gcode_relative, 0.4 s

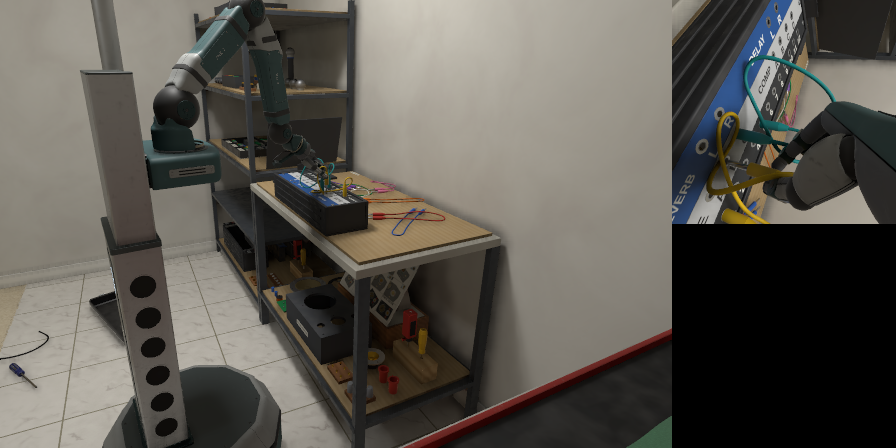R 553 91 958, 57 -41 -71, 54 84 -5, 2, tips 14 34 124, 17 58 126, 6 45 63. Base. Camera -190 -1230 1339, 48 80 -35, 86 -51 0

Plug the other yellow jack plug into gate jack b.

G91 G1 X0.5 Y-0.3 Z-9.0 A0.0 B0.0 C0.0 S0.0
